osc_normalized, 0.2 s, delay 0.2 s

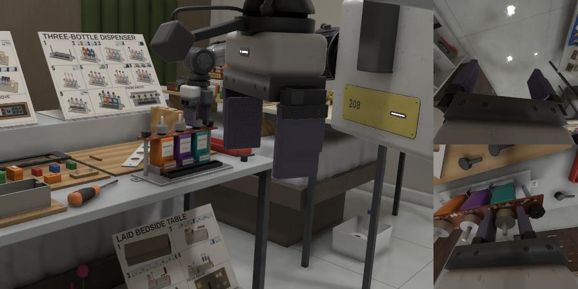R 231 -587 136, 0 0 -100, -92 -39 0, 40. L 506 347 294, 0 0 -100, 0 -100 0, 94. Base. Camera 719 740 400, -37 -90 -23, -93 38 4

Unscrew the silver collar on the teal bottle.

[0.000, 0.000, 0.000, 0.001, -0.001, 0.052, 1.00, 0.000, 0.000, 0.000, 0.000, 0.000, 0.000, -1.00, 0.000, 0.000, 0.000]
